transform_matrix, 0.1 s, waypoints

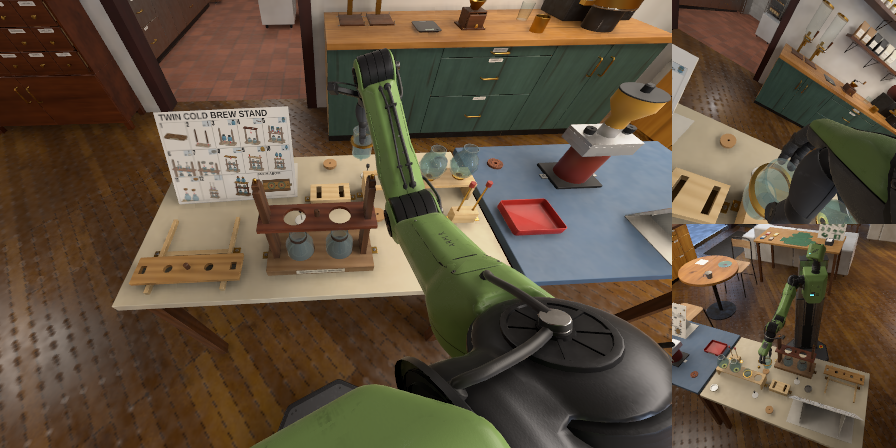R 665 -371 275, 0 0 -100, 83 -56 0, 49, tips 15 14 124, 24 78 125, 6 78 125, -10 43 56. Base. Head -25 52. Camera 118 -32 685, 56 -26 -79, -42 -91 0
matrix: 0.564 0.826 -0.001 0.665 0.826 -0.564 -0.001 -0.371 -0.001 0.000 -1.000 0.275; gripper: 0.049; thumb: 0.015 0.014 0.124; index: 0.024 0.078 0.125; middle: 0.006 0.078 0.125; ring: -0.010 0.043 0.056
base: 0.000 0.000 0.000
head: -0.437 0.909

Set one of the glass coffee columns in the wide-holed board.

matrix: 0.574 0.819 -0.005 0.662 0.819 -0.574 0.003 -0.358 0.000 -0.006 -1.000 0.287; gripper: 0.034; thumb: 0.016 0.028 0.122; index: 0.023 0.070 0.124; middle: 0.006 0.072 0.123; ring: -0.010 0.042 0.056
base: 0.000 0.000 0.001
